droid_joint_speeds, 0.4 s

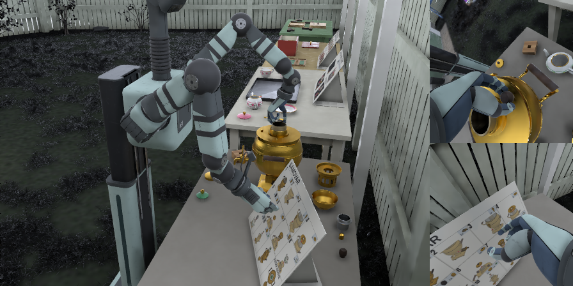R joints 135 16 -11 133 -30 37 38, 473 -189 932, 36 73 -58, 70 -62 -35, 20, tips 12 17 104, 13 62 105, 5 37 62, -8 33 56. L joints 145 20 0 102 31 -55 154, 429 348 975, 33 4 -94, 94 11 33, 24, tips 13 -19 105, 20 -56 106, 6 -56 106, -8 -34 55. Torso joints 730. Base. Camera 570 -1180 1611, -24 87 -44, 96 27 0

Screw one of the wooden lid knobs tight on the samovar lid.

[0.00, 0.00, 0.00, 0.00, 0.00, 0.00, 0.00, 0.75, 0.000, 0.000, 0.000, 0.000, 0.000, 0.000, 0.000, 0.000, 0.000, 0.000, 0.000, 0.000, 0.06, -0.47, -0.35, 0.25, -0.37, 0.35, -1.45, 0.93, 0.010, -0.090, -0.038, -0.006, 0.031, -0.015, -0.003, 0.030, -0.019, 0.000, -0.001, -0.009, 0.001, 0.000, 0.000, 0.000]
